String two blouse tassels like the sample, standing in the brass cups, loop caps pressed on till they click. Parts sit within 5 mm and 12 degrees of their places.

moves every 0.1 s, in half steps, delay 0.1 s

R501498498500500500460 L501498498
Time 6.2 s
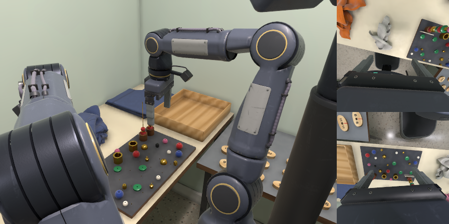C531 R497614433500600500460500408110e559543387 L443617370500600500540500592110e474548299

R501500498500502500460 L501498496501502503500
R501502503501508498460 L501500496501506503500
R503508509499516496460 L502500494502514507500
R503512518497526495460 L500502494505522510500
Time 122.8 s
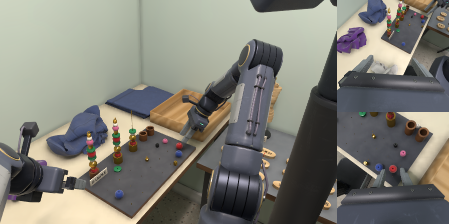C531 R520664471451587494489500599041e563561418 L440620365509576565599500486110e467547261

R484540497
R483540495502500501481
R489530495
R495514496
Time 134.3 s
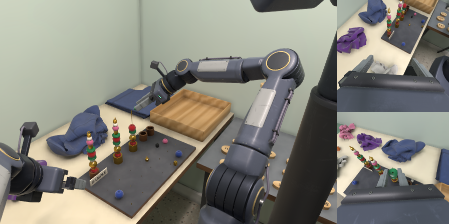C531 R475626467423564505506500600026e579567416 L440620365509576565599500486110e467547261

hold
R501498496
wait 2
R486498498
R473498498
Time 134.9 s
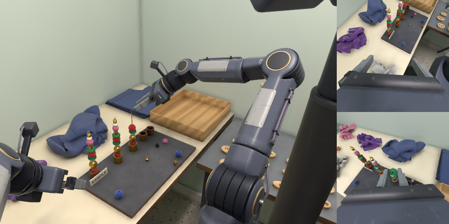C531 R475626467423564505506500600026e579566416 L440620365509576565599500486110e467547261

R471500499
R479502500
R488502498
R496506499
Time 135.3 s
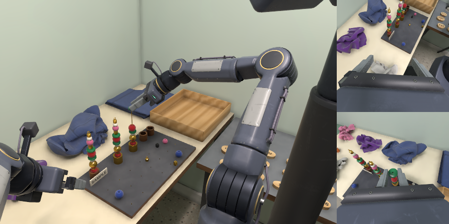C531 R469626467423564505506500600026e574567419 L440620365509576565599500486110e467547261

R501512498
R501522496
R501542496e506524521
R501560498e506534527
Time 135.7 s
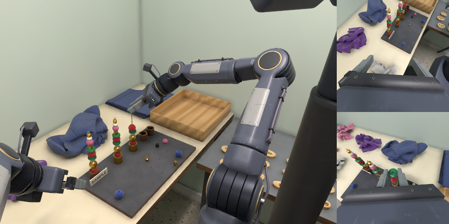C531 R469630467423564505506500600026e575570422 L440620365509576565599500486110e467547261

R501562498e504536526
R501552498500500500515
R501532496
R503518497
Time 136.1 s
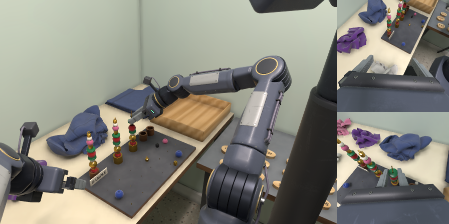C531 R469641467423564505506500600026e576575426 L440620365509576565599500486110e467548261

hold
hold
hold
R501498498
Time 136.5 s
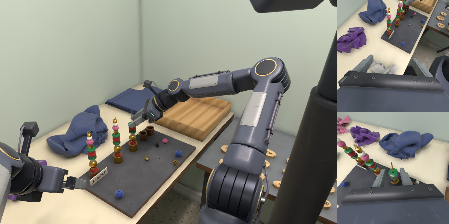C531 R469644467423564505506500600041e576576426 L440620365509576565599500486110e467548261

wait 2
R513494498
R531492495500500500487
R557490492501500498500
R577490488500498494500
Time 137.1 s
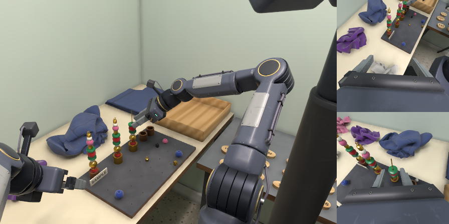C531 R473643467424564505506500600041e578576425 L440620365509576565599500486110e467548261

R580500479500496485500e534476458
R575514467499492477500e514468460
R568526462499490470500
R566532457498490466500
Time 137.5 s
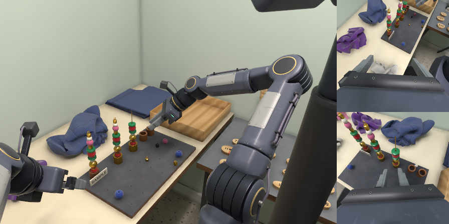C531 R491646461434575501502500600028e584568414 L440620365509576565599500486110e467548261

R564534457499490462500
R562536456501490463500
R559540458501490465500
R561546458502490465500e470472482
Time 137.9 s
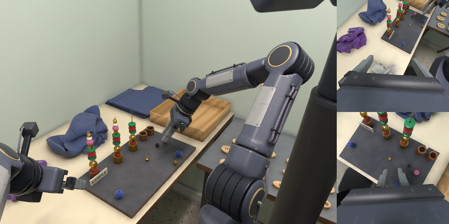C531 R503653454454589498495500600028e578560409 L440620365509576565599500486110e467548261

R554546462503492471500e478484491
R546544466503494478500e484490497
R532532477500496485500
R519520485500496492500
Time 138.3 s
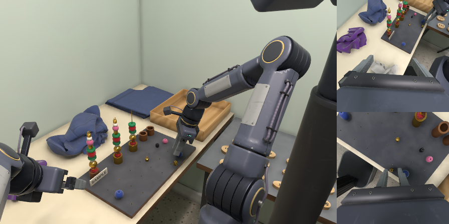C531 R513663446471596497490500599028e573556406 L440620365509576565599500486110e467547261

R509508492501498496500
hold
hold
hold
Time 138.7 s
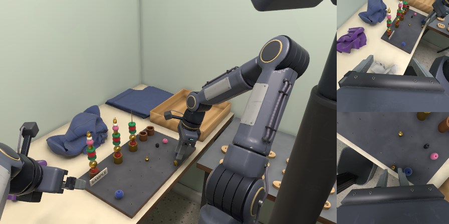C531 R515664445474597497489500599028e572556407 L440620365509576565599500486110e467547261

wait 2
R495514496
R489530496
R484540497
R484542497500500500482
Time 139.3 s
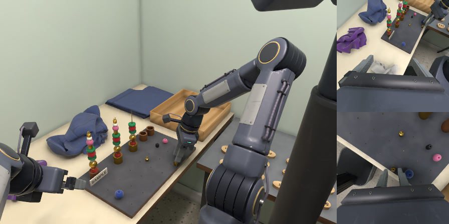C531 R513669445474597497489500599028e573558410 L440620365509576565599500486110e467547261

R489530496
R495516496
hold
hold
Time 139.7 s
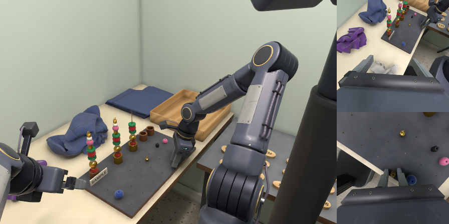C531 R511675445474597497489500599017e572562416 L440620365509576565599500486110e467547261

hold
hold
R501498498500500500495
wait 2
R501484498
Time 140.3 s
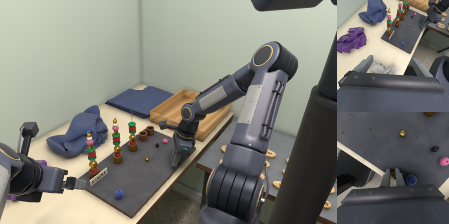C531 R511675445474597497489500599014e571562416 L440620365509576565599500486110e467547261

R498466499e504486480
R487442507e499478470
R474426515e488474471
R454418526e480480483
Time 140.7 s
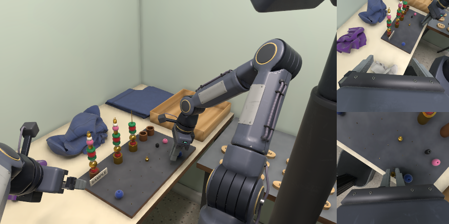C531 R509666446474597497489500599014e571559412 L440620365509576565599500486110e467548261

R439416534e479492502
R432420538e480506519
R429424541e477514528
R428426543e472520535
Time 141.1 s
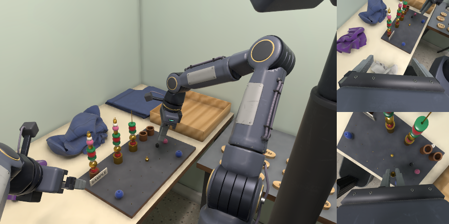C531 R496649454474597497489501599014e567557411 L440620365509576565599500486110e467547261

R428426543e469522541
R434428538e464524541
R441438534e463524537
R452448527
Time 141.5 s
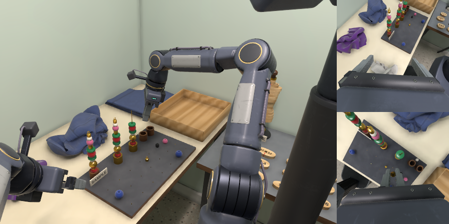C531 R480633463474597496489501599014e559563421 L440620365509576565599500486110e467547261

R460458521
R475472513
R485482508
R495492503
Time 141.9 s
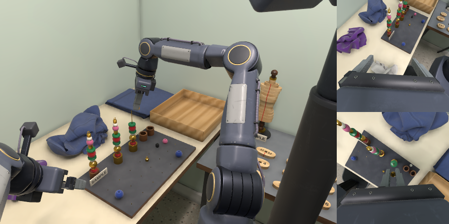C531 R473626467474597497489501599014e553565425 L440620365509576565599500486110e467547261

hold
hold
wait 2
R489498496
R476498495
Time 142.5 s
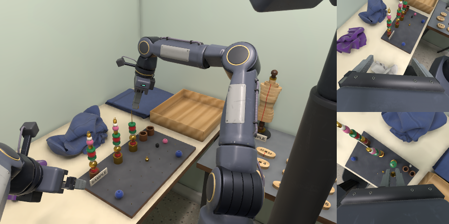C531 R473626467474597497489500599014e553565425 L440620365509576565599500486110e467547261

R476500495
R483500495
R490502497
R496506499
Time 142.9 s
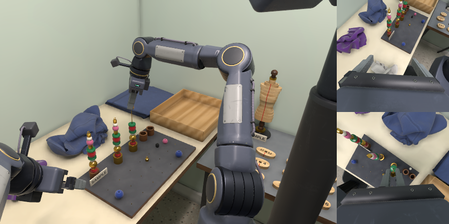C531 R468627467474597497489500599014e550567427 L440620365509576565599500486110e467547261

R499512497
R501518496
R501534496e505512510
R501550498e503518516
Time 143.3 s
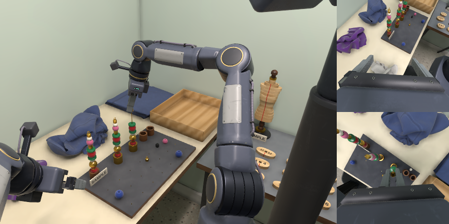C531 R468630467474597497489500599014e550567427 L440620365509576565599500486110e467547261

R501552498e502518513
R503546499500500500514e501514511
R501530496e501512509
R501514496
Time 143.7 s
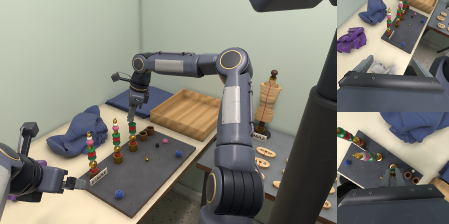C531 R468641467474597497489501599014e550571430 L440620365509576565599500486110e467547261

hold
hold
R501498498
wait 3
R513496498
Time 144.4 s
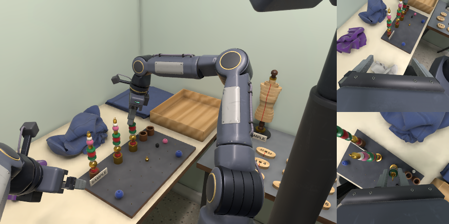C531 R468642467474597497489501599028e550572431 L440620365509576565599500486110e467547261

R527492500502500501507
R551488503
R567490506499502502500
R577504514499504504500
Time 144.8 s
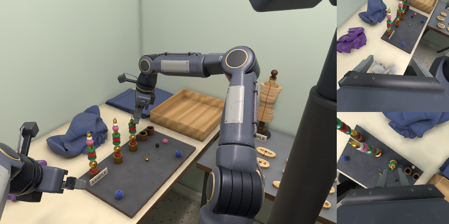C531 R475641468474596497489500599032e554569428 L440620365509576565599500486110e467547261

R578520520500508508500e553496483
R576540526500512513500
R570554530500516515500
R564562528500516515500
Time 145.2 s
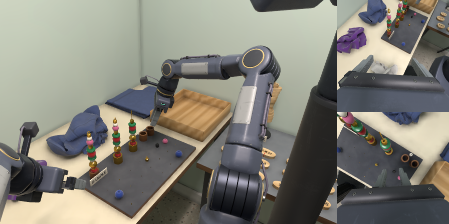C531 R491647473467594499496500600035e565567424 L440620365509576565599500486110e467547261

R557562526500514513500
R546556521501510511500e539534510
R533546514500506506500e530532511
R521532507
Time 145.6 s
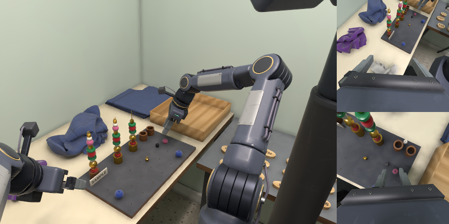C531 R503661479458591502506500600035e576575425 L440620365509576565599500486110e467547261

R511518504501502503500
R506508500
hold
R501498498
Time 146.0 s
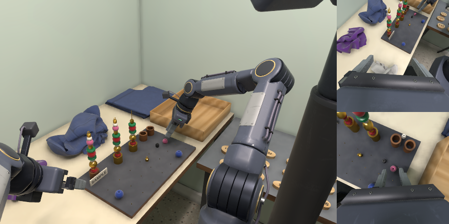C531 R505664479457590503507500600035e577576426 L440620365509576565599500486110e467547261

hold
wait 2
R494512498
R488530498
R484542499
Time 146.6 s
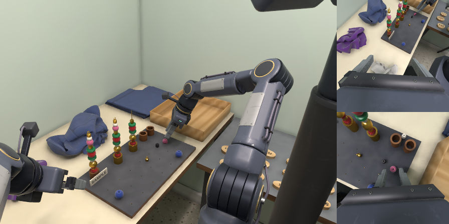C531 R503667479457590503506500600035e576578428 L440620365509576565599500486110e467547261

R485540500500500500482
R488528498
R494514498
hold
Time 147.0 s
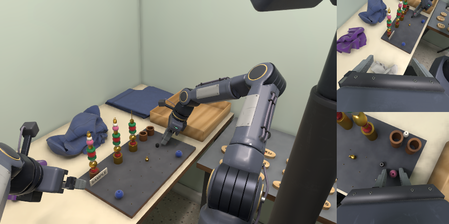C531 R501674480457590503506500600031e575581431 L440620365509576565599500486110e467547261

R501500498
hold
hold
R501498498500500500495
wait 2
R501488498e503498497
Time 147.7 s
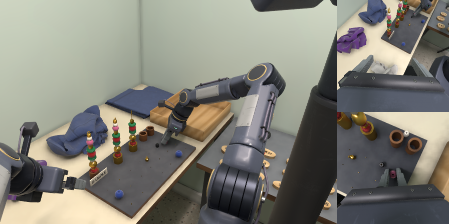C531 R501674480458591502506500600020e574582431 L440620365509576565599500486110e467547261

R499472497e502490492
R494450494e498476485
R485428489e492464479
R472416483e484456476
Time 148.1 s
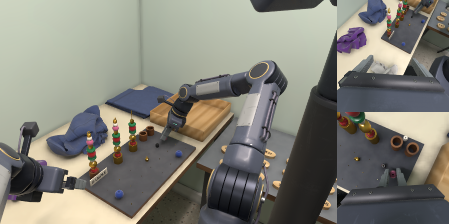C531 R499665479458591503507500600020e574577428 L440620365509576565599500486110e467548261

R458414479e475456478
R447414475e471458478
R444416472e470462480
R444418470e470468482
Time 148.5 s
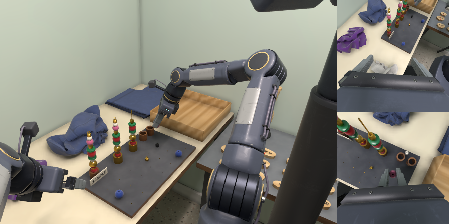C531 R490649475458591503506500600020e570570424 L440620365509576565599500486110e467547261

R446422471500500500500e471472485
R449426474e473476487
R455434476e476482490
R464448481
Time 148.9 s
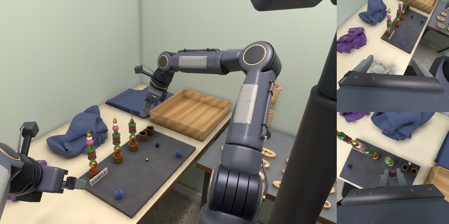C531 R479634470458591503507500600020e564563421 L440620365509576565599500486110e467547261

R473458485
R482472490
R490484493
R497492495
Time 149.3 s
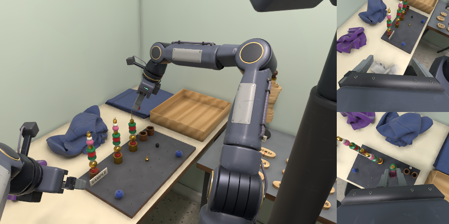C531 R473626467458591503507500600020e560561419 L440620365509576565599500486110e467547261

hold
R501496498
hold
hold
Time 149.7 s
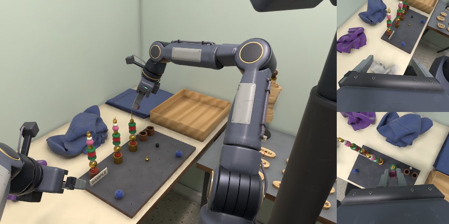C531 R473625467458591503507500600020e560561419 L440620365509576565599500486110e467547261

hold
R490498499
R477498499
R475500499
R482502498
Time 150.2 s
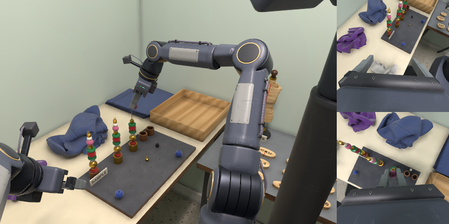C531 R470626467458591503507500600020e559562420 L440620365509576565599500486110e467547261

R490504499
R496506499
R501514498
R501526498
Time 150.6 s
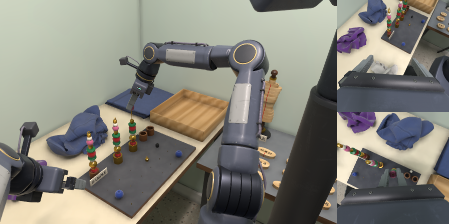C531 R468627468458591503507500600020e557563422 L440620365509576565599500486110e467547261

R501540498e503516516
R501548496500500500515
R503536497
R501518496
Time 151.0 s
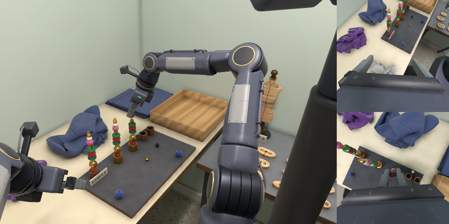C531 R468636467458591502507500600020e558566425 L440620365509576565599500486110e467547261

hold
hold
hold
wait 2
R516496497
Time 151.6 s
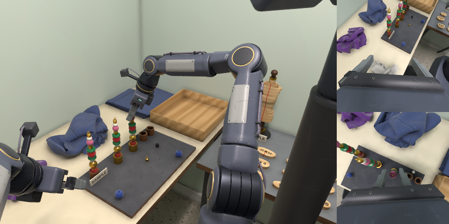C531 R468637467458591503507500600035e557566425 L440620365509576565599500486110e467547261

R530492497500500500491
R541492496
R546496500501502498500
R545514518499508496500
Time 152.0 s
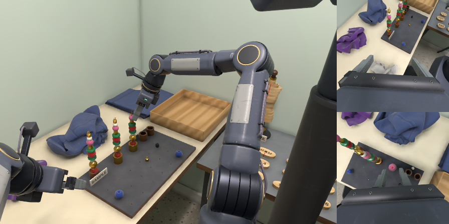C531 R476637467458591503507500600034e562563421 L440620365509576565599500486110e467547261

R540536540499514491500e503518516
R532558560498522487500e489536536
R522572572498528485500e473546546
R500574573497528482500e452554554
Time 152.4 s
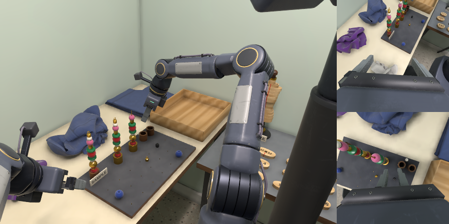C531 R482646477465594506519501598026e561567425 L440620365509576565599500486110e467547261

R483572568495526482500e435560555
R473564552495524482500e428560549
R474550536497518484500
R479532521498512487500
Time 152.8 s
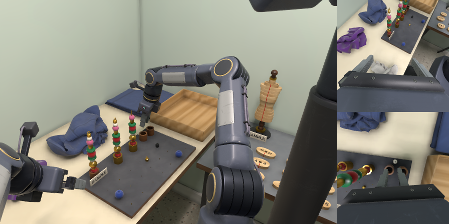C531 R478662491480598507538501593026e546582437 L440620365509576565599500486110e467547261

R488520511499506491500
R495508503
hold
hold
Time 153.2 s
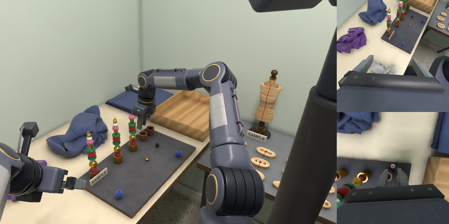C531 R476665493484599507540500592026e542585439 L440620365509576565599500486110e467547261

hold
hold
R496514501
R489530503
R484542505
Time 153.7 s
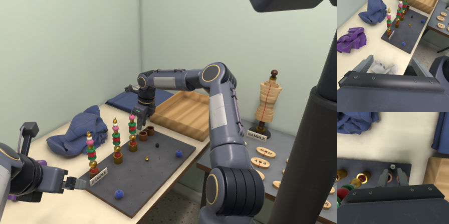C531 R475667493484599507540500592026e542585439 L440620365509576565599500486110e467547261

R486540506500500500484
R491534503
R494512500
R499502497
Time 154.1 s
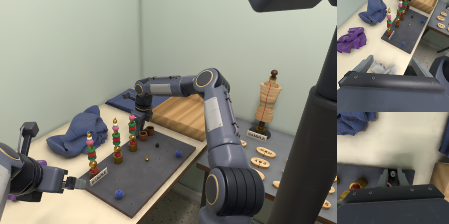C531 R473675494484599506540500592025e538591442 L440620365509576565599500486110e467547261

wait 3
R501498498500500500495
R501498498502500501504
hold
hold
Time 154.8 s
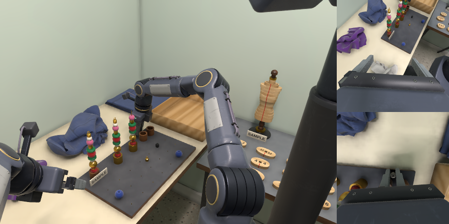C531 R472675494484598507540500592015e538591441 L440620365509576565599500486110e467547261

hold
R501488498
R501472496
R504446495500498500500e511482493
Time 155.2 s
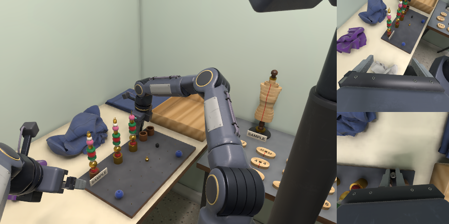C531 R472673494484598507540500592015e538590441 L440620365509576565599500486110e467547261

R505422491499492502500
R509408484499484502500
R510402474501474503500
R514404462502468501500
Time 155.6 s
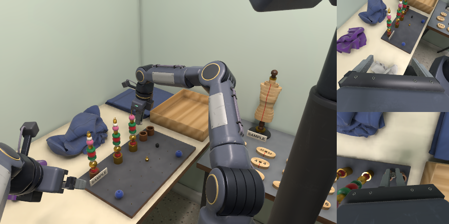C531 R474655491482598506530500595015e542581437 L440620365509576565599500486110e467547261

R517406453500466500500e530454472
R513412443497468501500e528458471
R509416438498468499500e524460470
R499428437501470498500
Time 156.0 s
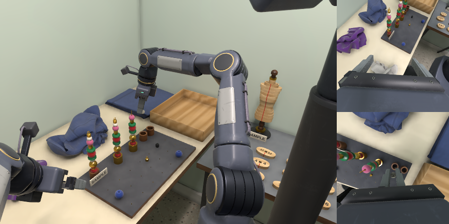C531 R476638482481598502509500600015e547573432 L440620365509576565599500486110e467547261

R493444441501476498500
R487460448499482497500
R484474457499488497500
R486486471498492499500
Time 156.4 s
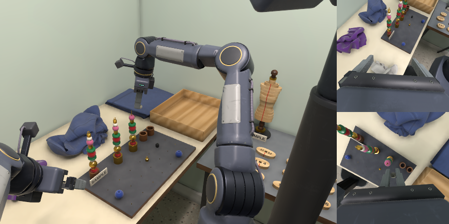C531 R474628471482598499492500600015e549566426 L440620365509576565599500486110e467547261

R489492480500496500500
R497496491500498500500
R499496496
hold
